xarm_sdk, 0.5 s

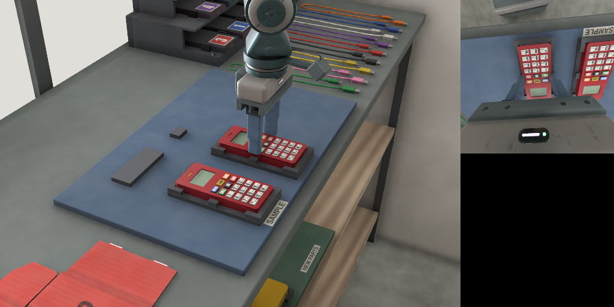R 550 70 49, 0 0 -100, 8 100 0, 53. Camera 302 816 556, 31 -76 -57, -92 -38 0
arm.set_servo_cartesian([549.8, 70.4, 49.0, 179.8, 0.2, 175.5])
arm.set_gripper_position(411)

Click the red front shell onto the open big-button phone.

arm.set_servo_cartesian([550.2, 69.6, 33.7, 179.8, 0.2, 175.5])
